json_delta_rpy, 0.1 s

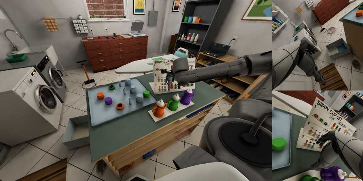R 523 -518 156, -1 0 -100, 77 -63 0, 79, tips 11 4 134, 26 98 136, 7 98 135, -11 43 71. L 425 524 251, 0 0 -100, -100 0 0, 104, tips 9 10 133, 25 -112 135, 6 -113 135, -11 -113 131. Base. Head -27 40. Camera 129 -39 578, 68 -35 -65, -45 -89 0

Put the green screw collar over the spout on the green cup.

{"right": {"position": {"x": 18.1, "y": 19.8, "z": -2.4}, "rotation": {"roll": 0.3, "pitch": 0.2, "yaw": 3.1}}}
